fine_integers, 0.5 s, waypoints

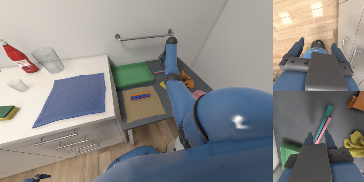R 651 -568 836, 11 -4 -99, -92 -38 -9, 42. L 251 515 564, 0 0 -100, 85 -53 0, 94. Base. Head -25 50. Camera 100 -33 1338, 58 -27 -77, -42 -91 0
65103,-56770,83609,-25835,17271,-1751,4199,25139,51459,56446,-27477,-15219,-4,9400,0,0,0,-4349,8713

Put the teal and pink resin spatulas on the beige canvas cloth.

64271,-56915,82433,-21329,22445,-786,4199,25145,51459,56450,-27478,-15219,-4,9400,4,-7,0,-4322,8732
